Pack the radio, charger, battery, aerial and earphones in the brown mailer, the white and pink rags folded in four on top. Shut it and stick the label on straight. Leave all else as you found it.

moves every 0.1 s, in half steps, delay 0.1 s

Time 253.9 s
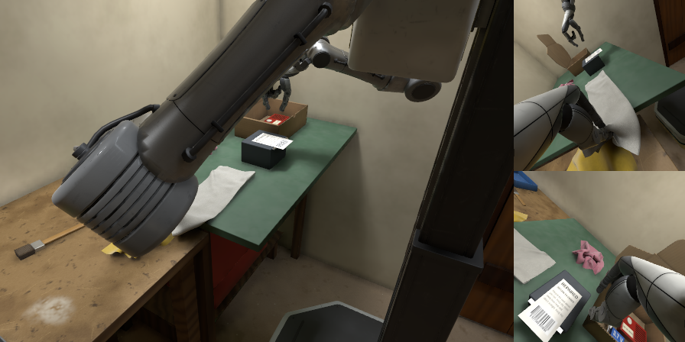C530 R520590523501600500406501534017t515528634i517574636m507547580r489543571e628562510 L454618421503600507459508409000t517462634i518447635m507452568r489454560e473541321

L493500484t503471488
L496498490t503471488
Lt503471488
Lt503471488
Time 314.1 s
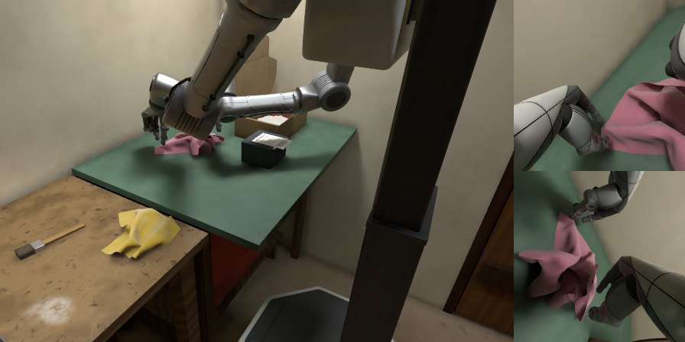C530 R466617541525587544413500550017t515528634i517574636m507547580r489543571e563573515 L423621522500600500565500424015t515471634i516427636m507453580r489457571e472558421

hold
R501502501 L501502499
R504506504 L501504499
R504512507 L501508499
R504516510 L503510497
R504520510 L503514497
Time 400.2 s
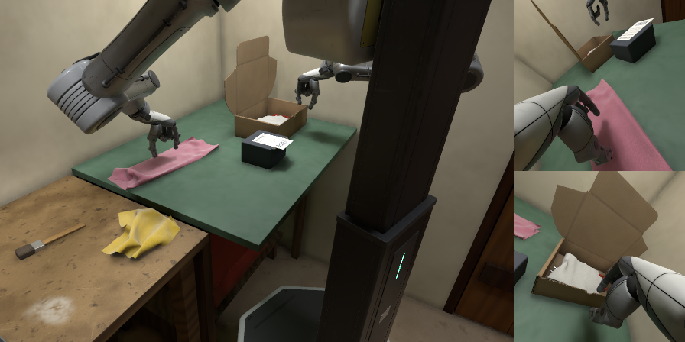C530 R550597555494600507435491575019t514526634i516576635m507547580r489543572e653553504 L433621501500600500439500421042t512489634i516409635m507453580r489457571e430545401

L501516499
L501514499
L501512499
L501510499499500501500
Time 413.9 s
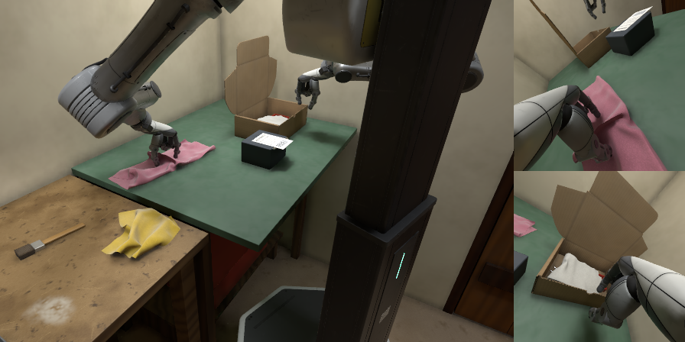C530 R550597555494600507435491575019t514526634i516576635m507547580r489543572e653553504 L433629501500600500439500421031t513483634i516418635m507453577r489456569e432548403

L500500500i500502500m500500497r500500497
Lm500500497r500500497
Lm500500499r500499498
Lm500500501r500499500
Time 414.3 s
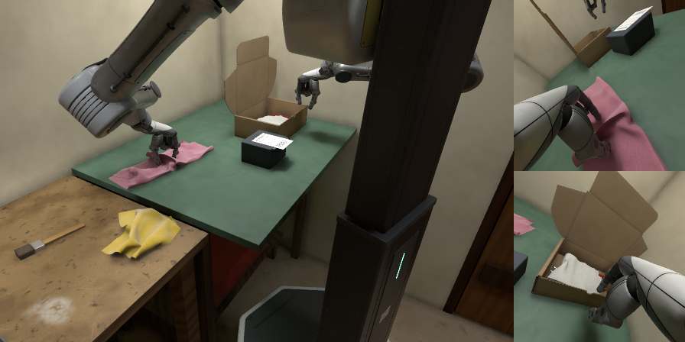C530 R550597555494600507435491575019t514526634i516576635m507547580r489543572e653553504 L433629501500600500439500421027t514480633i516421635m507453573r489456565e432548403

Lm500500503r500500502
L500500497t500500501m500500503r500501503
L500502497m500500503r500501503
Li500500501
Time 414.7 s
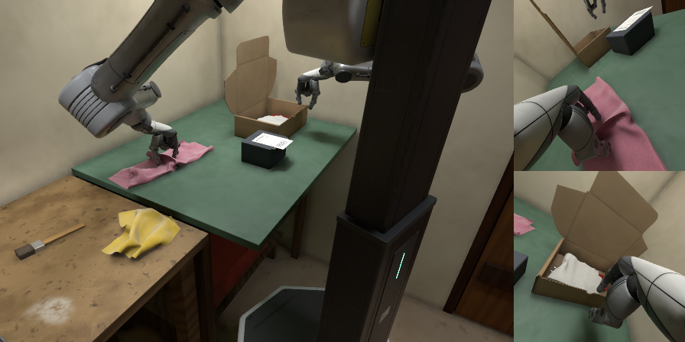C530 R550597555494600507435491575019t514526634i516576635m507547580r489543572e653553504 L433629501500600500439500421027t514480634i516421635m507453576r489456568e432548403

Lm500500502
L501504499r500500501
Lt500499500i500501500
Lm500500501r500500501
Li500501500
L500504497r500500501
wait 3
Lt500495499i500504499
Lt501486498i501513498m500500498r500500498
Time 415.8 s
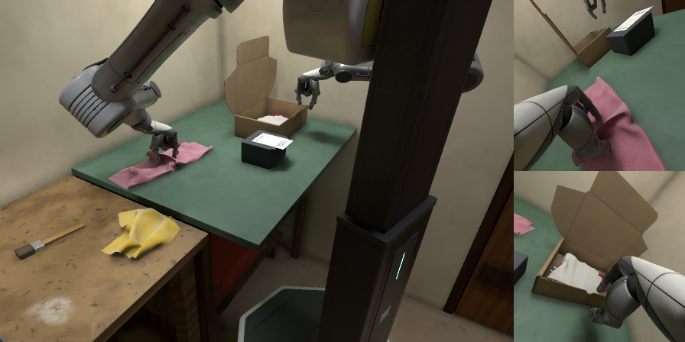C530 R550597555494600507435491575019t514526634i516576635m507547580r489543572e653553504 L433629501500600501439501421026t514479634i516422635m507453578r489456570e432548403

Lt502476494i503523494m500500496r500500497
Lt502473492i503526492
Lt502478493i503520493m500500497r500500497
Lt500486496i502512496m500500497r500500497
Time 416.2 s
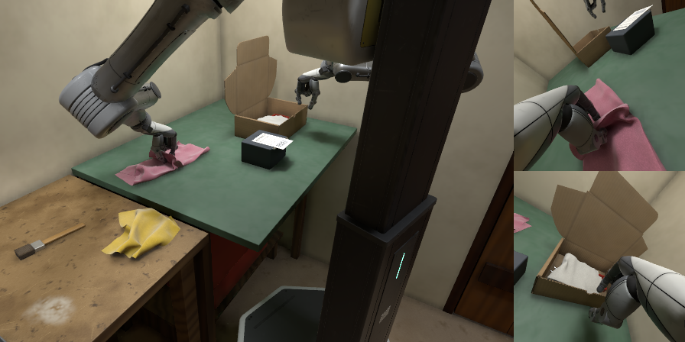C530 R550597555494600506435491575019t514526634i516576635m507547580r489543572e653553504 L433630501500600500439500421000t517459630i518442630m507453575r489456567e433548403

L501500499t500487496i502512496m500500497
L501502499t500486495i502514495m500500497r500499497
Lt501485494i502515494m500500497r500499497
L501504499t500484494m500500497
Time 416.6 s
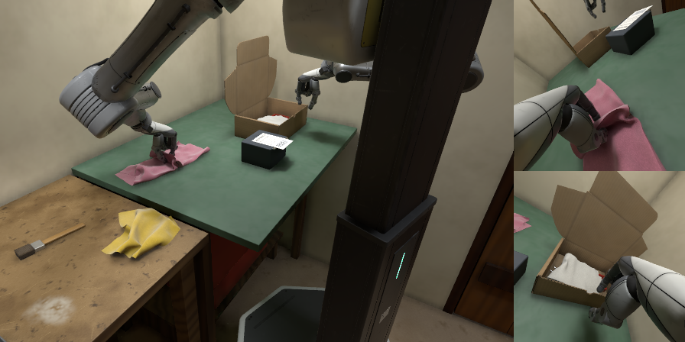C530 R550597555494600507435491575019t514526634i516576635m507547580r489543572e653553504 L433629501500600500439500421000t517459631i519442632m507453571r489456564e433548403

Lt501484494m500499498r500499498
Lt501483493i503516493m500499498r500499498
L500502497t501482493i503517493
Lt501482493m500499499r500499499
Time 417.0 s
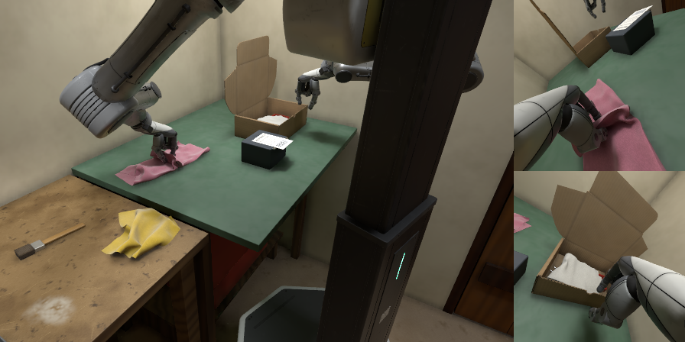C530 R550597555494600507435491575019t514526634i516576635m507547580r489543572e653553504 L433630501500600500439500421000t517458631i526444632m507452568r489454561e433549403

Lt501482493
L501502499t501481493i492512494
Lt501482493
Lt501482493i493514494
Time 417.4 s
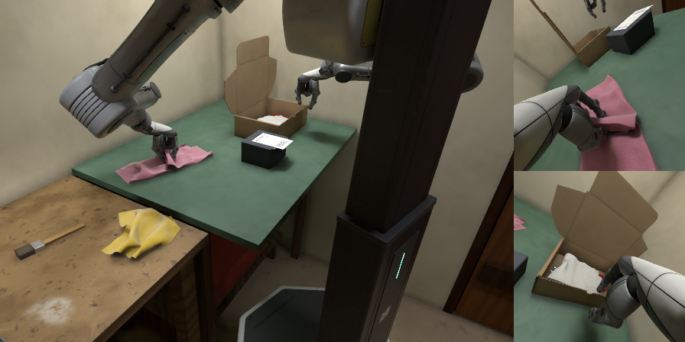C530 R550597555494600507435491575019t514526634i516576635m507547580r489543572e653553504 L433629501500600500439500421000t517457632i526444633m507451568r489454560e433548403

Lt501480492i498519491
L500504497t502479492
Lt502478491i501520490
Lt502477490
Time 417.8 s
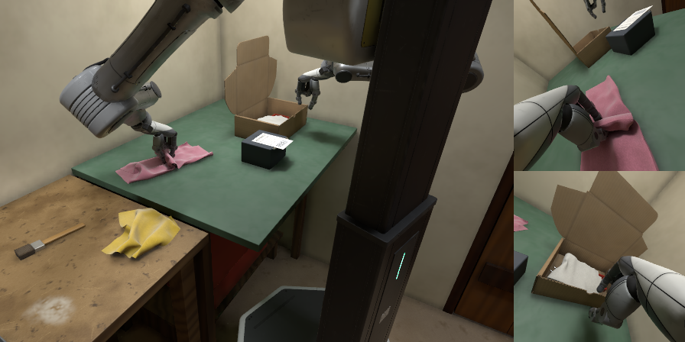C530 R550597555494600506435491575019t514526634i516576635m507547580r489543572e653553504 L433629501500600500439500421000t517459633i520443633m507451568r489454560e433548404

Lt502477490i503521490
L500502497t502477490
Lt502477490
Lt502476490
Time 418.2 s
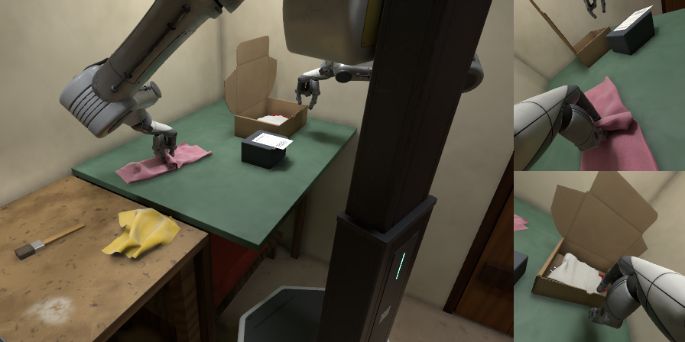C530 R550597555494600507435491575019t514526634i516576635m507547580r489543572e653553504 L433629501500600500439500421000t517460633i519444633m507451568r489454560e432548403

Lt502476490i504521490
Lt502476490
Lt502476490
L501498499t503475490
L500496497t503475490
L500496497t503475490i504522490
L501488496t503475489i504522489
L501480496t503475489
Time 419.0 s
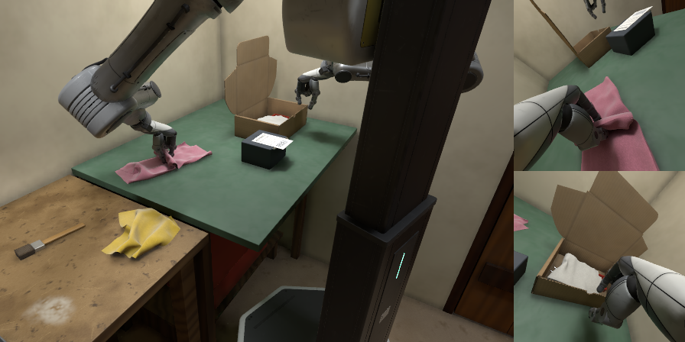C530 R550597555494600506435491575019t514526634i516576635m507547580r489543572e653553504 L433629501500600500439500421000t517460633i518444634m507451568r489454560e432548403

L501474499t503474489i505522489
L501470499t503474489
L501468499t503474489
L501468499t503473489
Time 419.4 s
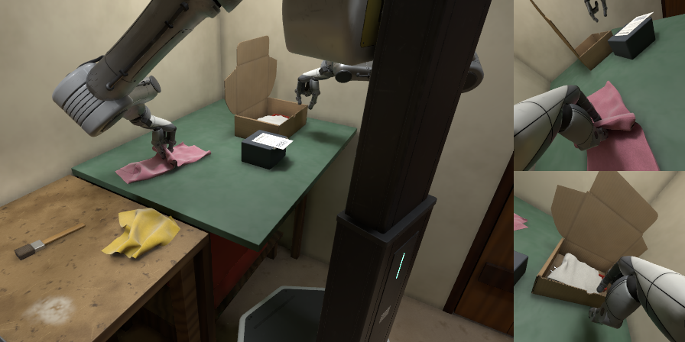C530 R550597555494600506435491575019t514526634i516576635m507547580r489543572e653553504 L433623501500600500439500421000t517460633i518444634m507451568r489454560e430546401

L501468499t503473489
L500472497t503473489
L500480497t503473489i505523489
L501486499t503473489
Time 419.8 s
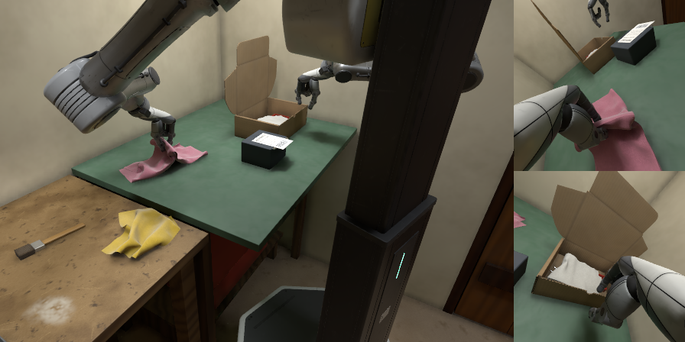C530 R550597555494600507435491575019t514526634i516576635m507547580r489543572e653553504 L433617501500600500439500421000t517460634i518444634m507451568r489454560e429544399

L501490499t503473488
Lt503472488i505524488
L501498499500498500500t503472488
Lt503472488
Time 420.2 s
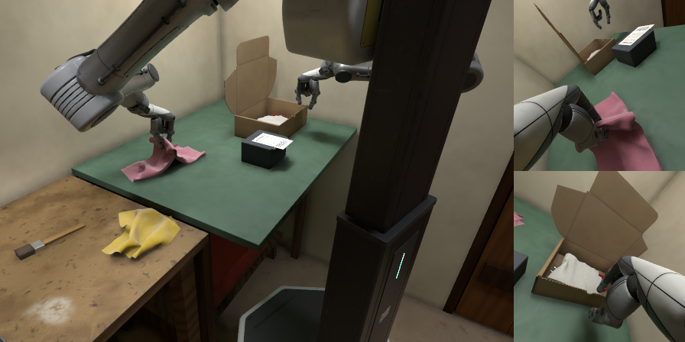C530 R550597555494600507435491575019t514526634i516576635m507547580r489543572e653553504 L433615501500600500439500421000t517460634i518444634m507451568r489454560e428544399

Lt503472488
Lt503472488
Lt503472488
L501492499t503472488
L501484499501500499500t503472488
L501474499503500497500t503472488
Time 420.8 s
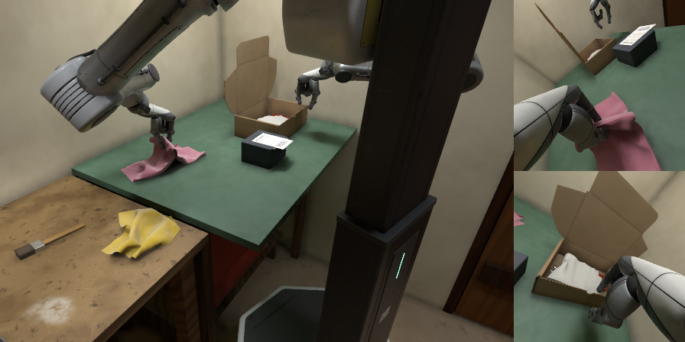C530 R550597555494600506435491575019t514526634i516576635m507547580r489543572e653553504 L433614501500600500440500420000t517460634i518444634m507451568r489454560e428543398

L501464499504500496500t503472488
L501456499507500496500t503472488
L501450499508500494500t503472488
L503448500507500493500t503472488
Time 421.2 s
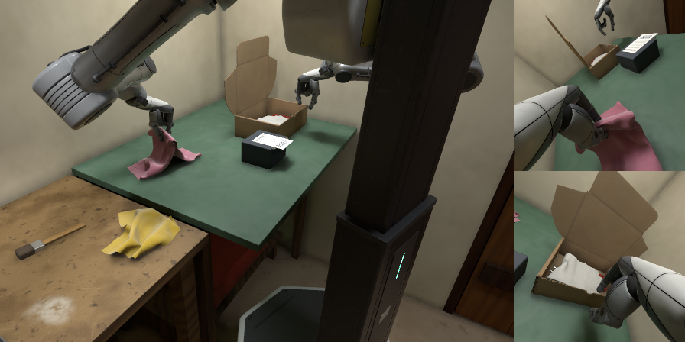C530 R550597555494600506435491575019t514526634i516576635m507547580r489543572e653553504 L433608501502600504440504420000t517460634i518444634m507451568r489454560e427541396

L503446500506498494500t503472488
L510446501508498494500t503472488
L513448501508500494500t503472488
L518452501508498491500t503472488
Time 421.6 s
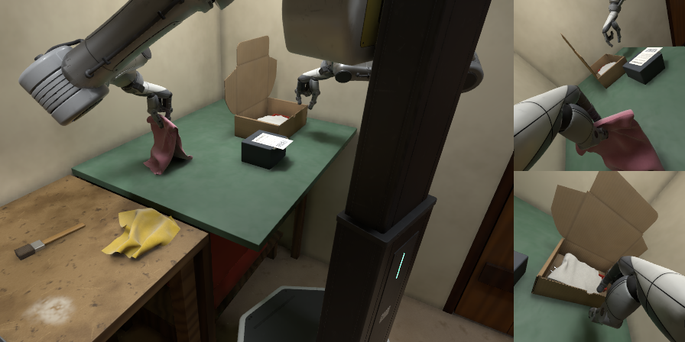C530 R550597555494600506435491575019t514526634i516576635m507547580r489543572e653553504 L434595502507599510441513420000t517460634i518444634m507451568r489454560e424537392

L523452503510496493500t503472488
L528454503510496493500t503472488
L530456504511496491500t503472488
L533460504511496491500t503472488
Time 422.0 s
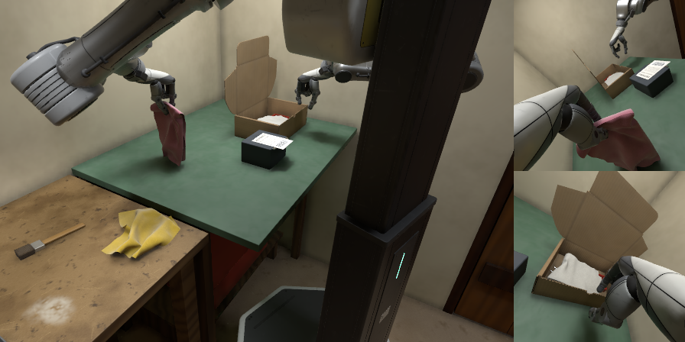C530 R550597555494600506435491575019t514526634i516576635m507547580r489543572e653553504 L439586503511598517443520420000t517460634i518444634m507451568r489454560e424537389

L535460504510496493500t503472488
L537462505510496493500t503472488
L540464508510496493500t503472488
L540468511510496493500t503472488
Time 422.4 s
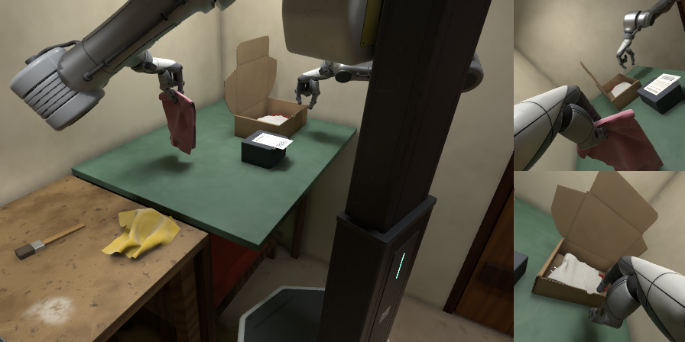C530 R550597555494600507435491575019t514526634i516576635m507547580r489543572e653553504 L447576505517595525448530420000t517460634i518444634m507451568r489454560e426539386

L541472512508496494500t503472488
L544476515507496496500t503472488
L548480517507496496500t503472488
L548482517506496497500t503472488
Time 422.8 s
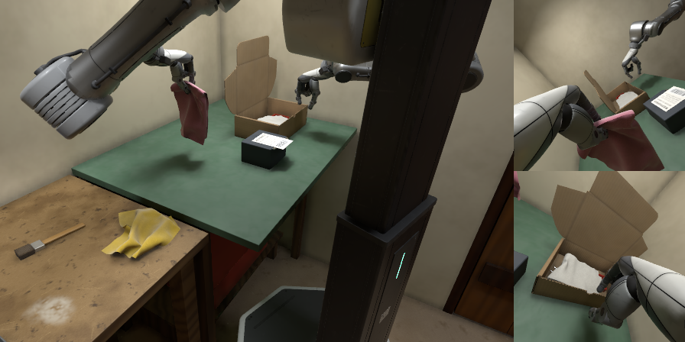C530 R550597555494600507435491575019t514526634i516576635m507547580r489543572e653553504 L457570508519593531451537421000t517460634i518444634m507451568r489454560e430543387

L547484518506496497500t503472488
L547484518506496497500t503472488
L547484518506496497500t503472488
L550484518507498496500t503472488
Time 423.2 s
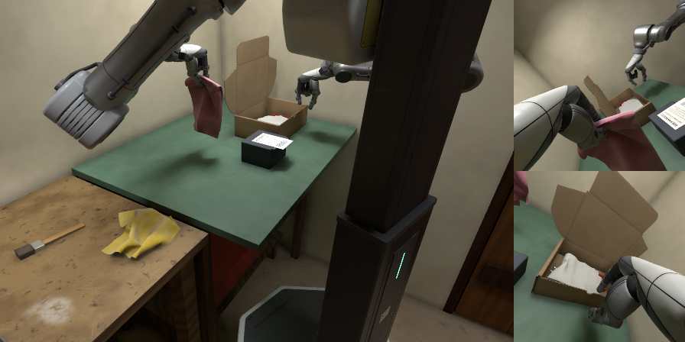C530 R550597555494600507435491575019t514526634i516576635m507547580r489543572e653553504 L467567513520591535455541421000t517460634i518444634m507451568r489454560e435550392

L548484517507498496500t503472488
L544486515506496497500t503472488
L538486515504496499500t503472488
L530488512504498499500t503472488
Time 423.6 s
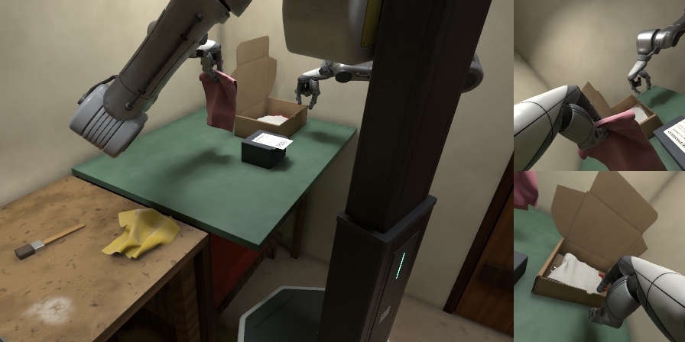C530 R550597555494600506435491575019t514526634i516576635m507547580r489543572e653553504 L477564517522589539458545421000t517460634i518444634m507451568r489454560e442556397

L521492507504498499500t503472488
L513496501t503472488
Lt503472488
Lt503472488
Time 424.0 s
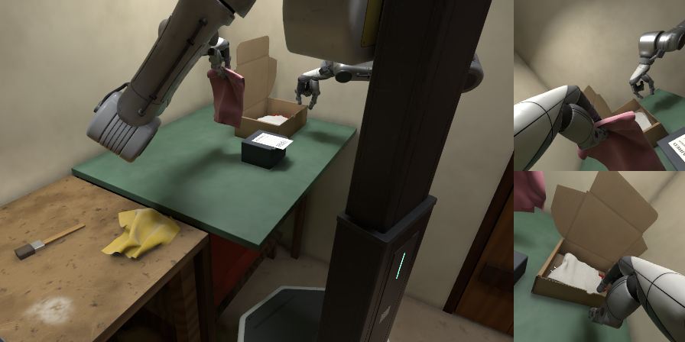C530 R550597555494600506435491575019t514526634i516576635m507547580r489543572e653553504 L481562519522588541459547422000t517460634i518444634m507451568r489454560e444558398

Lt503472488
Lt503472488
Lt503472488
Lt503472488
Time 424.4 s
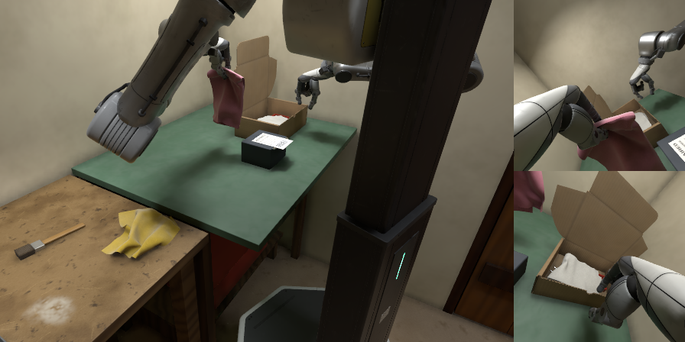C530 R550597555494600506435491575019t514526634i516576635m507547580r489543572e653553504 L481562519522588541459547422000t517460634i518444634m507451568r489454560e444558398

Lt503472488
Lt503472488
Lt503472488
Lt503472488
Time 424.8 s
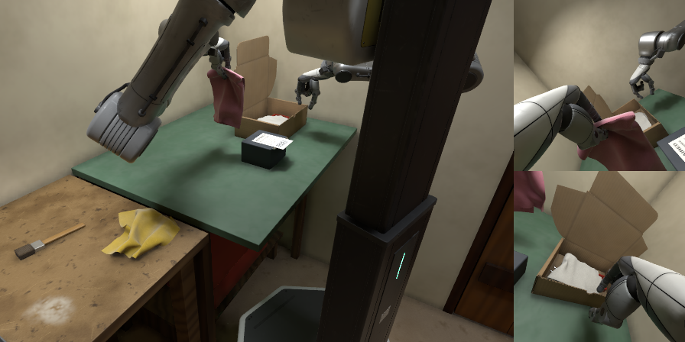C530 R550597555494600506435491575019t514526634i516576635m507547580r489543572e653553504 L481562519522588541459547422000t517460634i518444634m507451568r489454560e444558398

Lt503472488
Lt503472488
Lt503472488
Lt503472488
Lt503472488
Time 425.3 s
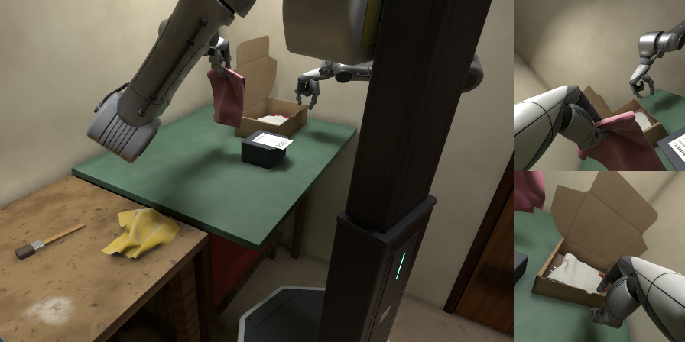C530 R550597555494600506435491575019t514526634i516576635m507547580r489543572e653553504 L481562519522588541459547422000t517460634i518444634m507451568r489454560e444558398

L503498500t503472488
R503498497 L509498506t503472488
R504500499 L516496513t503472488
R506502497 L524496521t503472488
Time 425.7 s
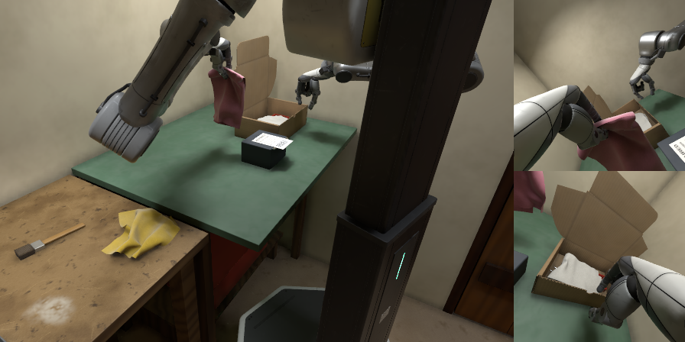C530 R550597555494600507435491575019t514526634i516576635m507547580r489543572e653553504 L482562521522588541459547422000t517460634i518444634m507451568r489454560e445559400

R507502496 L529494528t503472488
R508502497 L534494534t503472488e529518548
R508502497 L538494535t503472488
R510502496499498499500 L540494536t503472488
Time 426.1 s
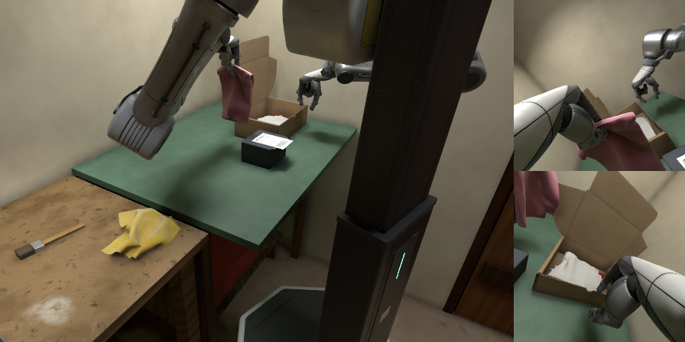C530 R552598554494600506435491575019t514526634i516576635m507547580r489543572e655552503 L490562528522588541459547422000t517460634i518444634m507451568r489454560e450563410

R510502496 L540492536t503472488
R508502497 L538494538t503472488
R508502497 L537496536t503472488
R508502497 L537496536t503472488
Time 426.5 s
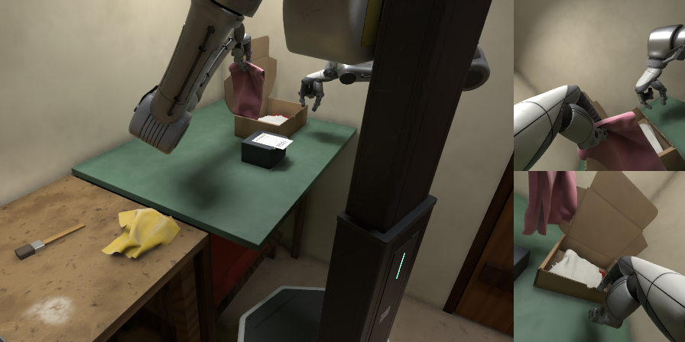C530 R554599554495600506434492575019t514526634i516576635m507547580r489543572e656551503 L497561536522588541459547422000t517460634i518444634m507451568r489454560e455564418

R508502497 L536496538t503472488
R508500494 L533496541t503472488
R508500494 L533498541t503472488
R508502497 L533500541t503472488e512490545
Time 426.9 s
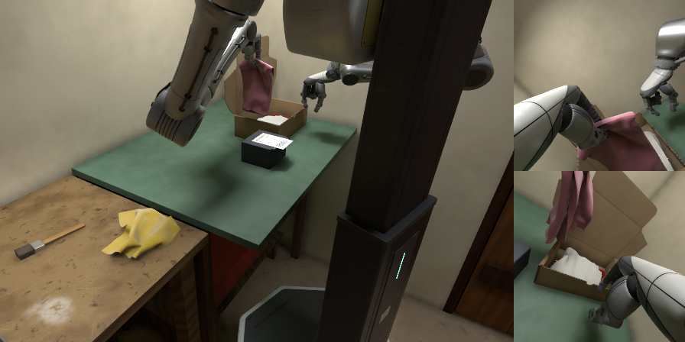C530 R556600554495600506434492575019t514526634i516576635m507547580r489543572e658550501 L506561547522589541459546422000t517460634i518444634m507451568r489454560e462565431

R508502497499500499500 L529500542t503472488e495480545
R507502496 L527502544t503472488e489476545
R507502496 L527502544t503472488e496478547
R510502496 L527502544t503472488e510486544
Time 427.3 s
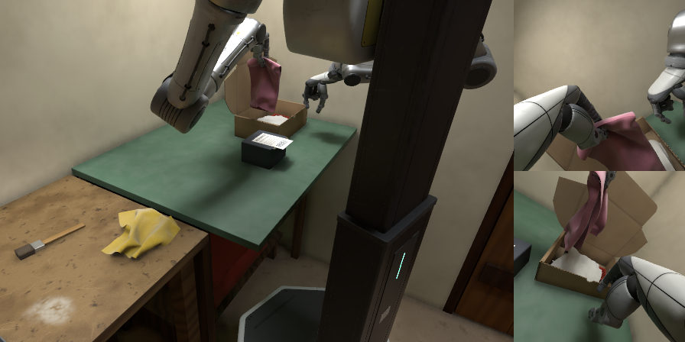C530 R557601553495600505434493575019t514526634i516576635m507547580r489543572e659549501 L512561557522589541459546422000t517460634i518444634m507451568r489454560e461560441

R510502496500498500500 L527502544t503472488
R508502494 L527500544t503472488
R508502494 L527502544t503472488
R507500496 L527502544t503472488
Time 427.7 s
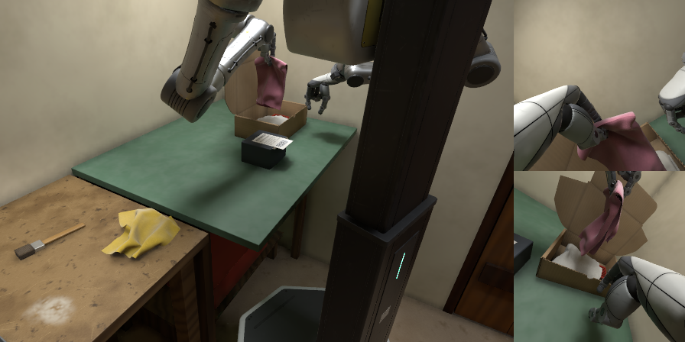C530 R560602553495600505433493574019t514526634i516576635m507547580r489543572e661547500 L519562568522589541459546422000t517460634i518444634m507451568r489454560e466558451

R508500497 L527502544t503472488
R508502497 L527504544t503472488
R507502496499500499500 L527508541t503472488e516476541
R508502494 L527512541t503472488e503470542
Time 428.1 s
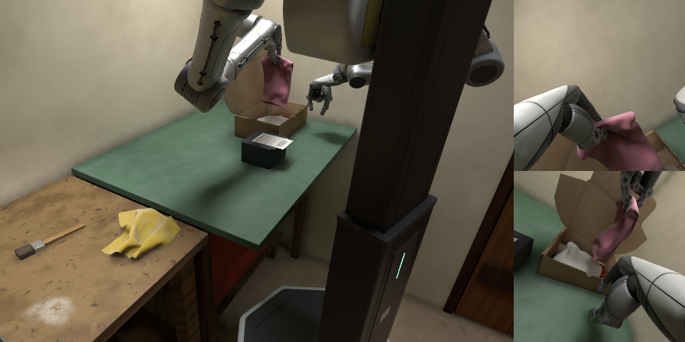C530 R561602553496600504433494574019t514526634i516576635m507547580r489543572e662546499 L525564578522589541459546422000t517460634i518444634m507451568r489454560e471554460

R508502494 L523516539t503472488e505470541
R508502497500498500500 L522522538t503472488e507472538
R508500497 L520526534t503472488e509472534
R507500496 L517528528t503472488e509474531
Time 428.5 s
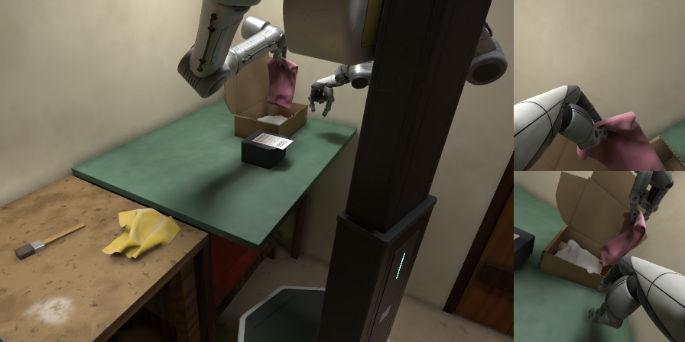C530 R563603553496600504433494574019t514526634i516576635m507547580r489543572e664545499 L530569587522589541459546422000t517460634i518444634m507451568r489454560e472547468

R504500496 L514522523t503472488e509478525
R504502496 L509516514t503472488e507484521
L504510507t503472488e504488513
L501504501t503472488e504494507
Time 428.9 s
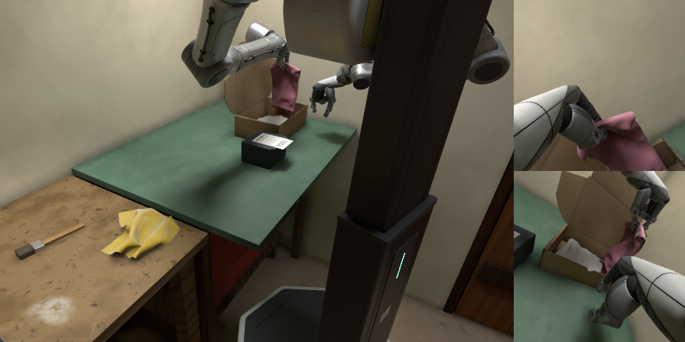C530 R564604552496600504433494574019t514526634i516576635m507547580r489543572e664544498 L533574592522588541459547422000t517460634i518444634m507451568r489454560e473544472

Lt503472488e504498504
Lt503472488
Lt503472488
Lt503472488
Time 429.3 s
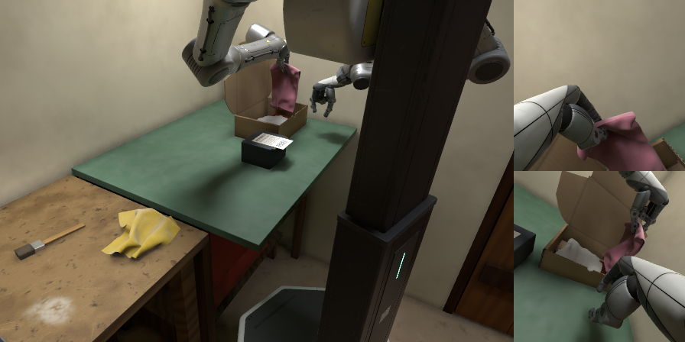C530 R564604552496600504433494574019t514526634i516576635m507547580r489543572e664544498 L533574592522588541459547422000t517460634i518444634m507451568r489454560e474544472

Lt503472488
Lt503472488
Lt503472488
Lt503472488
Lt503472488
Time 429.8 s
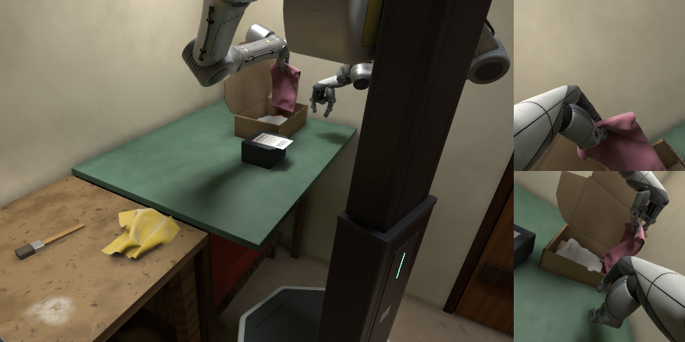C530 R564604552496600504433494574019t514526634i516576635m507547580r489543572e664544498 L533574592522588541459547422000t517460634i518444634m507451568r489454560e474544472

L499496496t503472488
Lt503472488
Lt503472488
Lt503472488
Lt503472488
Lt503472488
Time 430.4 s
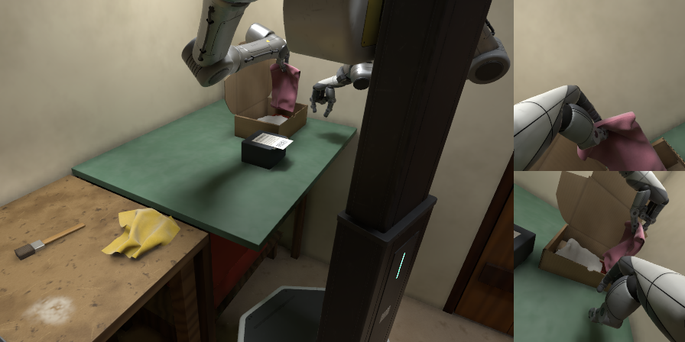C530 R564604552496600504433494574019t514526634i516576635m507547580r489543572e664544498 L532574592522588541459547422000t517460634i518444634m507451568r489454560e473544472

Lt503472488
Lt503472488
L500500497t503472488
L501506499499500501500t503472488e500492508
L503512500t503472488e497486514
L503520503497498503500t503472488e499482516
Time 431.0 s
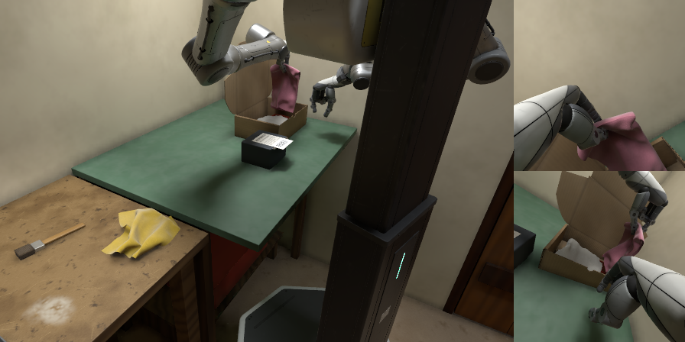C530 R564604552496600504433494574019t514526634i516576635m507547580r489543572e664544498 L533576592521589541459546421000t517460634i518444634m507451568r489454560e473542473

L500526497494498503500t503472488e494482514
L494528486494500503500t503472488e486484509
L489526477493500504500t503472488e477484503
L487524473493500504500t503472488e477488500
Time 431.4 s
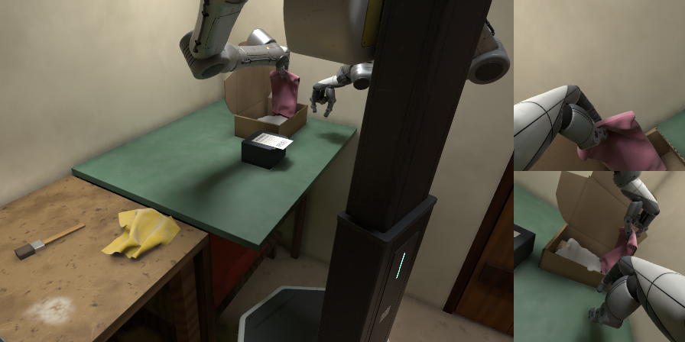C530 R564604552496600504433494574019t514526634i516576635m507547580r489543572e664544498 L532581591519591537458542419000t517460634i518444634m507451568r489454560e471540475

L487524473492500503500t503472488e482496496
L487524473492502503500t503472488e484500493
L487524473494502503500t503472488e487500493
L487524473493500504500t503472488
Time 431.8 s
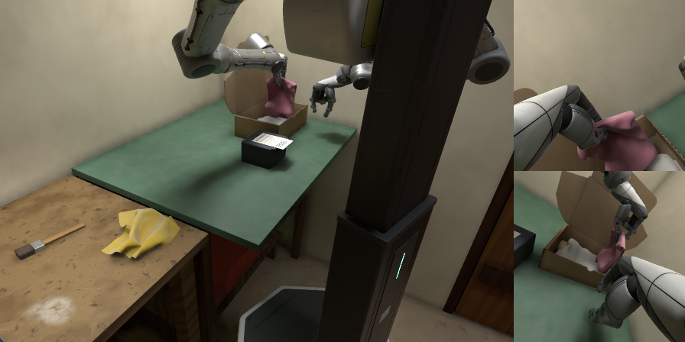C530 R564604552496600504433494574019t514526634i516576635m507547580r489543572e664544498 L529588585516593532457536417000t517460634i518444634m507451568r489454560e466539472

R500498497 L486524472492500503500t503472488
L486524472492500503500t503472488
L487524473492500506500t503472488
L487524473492500506500t503472488
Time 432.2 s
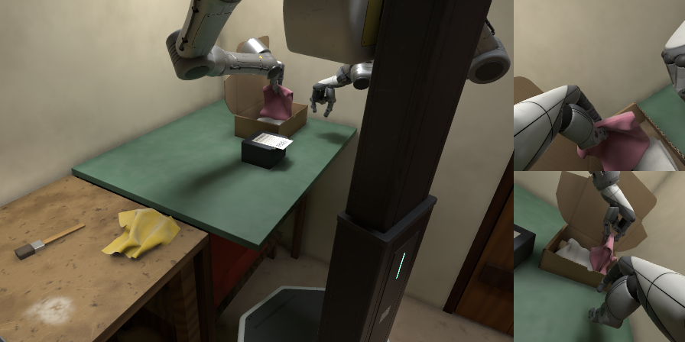C530 R564604552496600504433494574019t514526634i516576635m507547580r489543572e664544498 L526593580514595527456530415000t517460634i518444634m507451568r489454560e463540471

L486522475490500504500t503472488
L484522473490500504500t503472488
L486522472492500503500t503472488
L486522472493500504500t503472488
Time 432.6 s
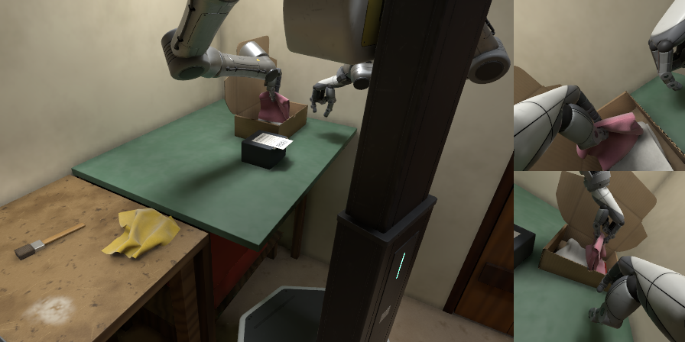C530 R564604552496600504433494574019t514526634i516576635m507547580r489543572e664544498 L522599574510597520455523414000t517460634i518444634m507451568r489454560e461540469

L486522472492500506500t503472488
L486522472490500504500t503472488
L486520472492500503500t503471488
L486520472493500504500t503471488
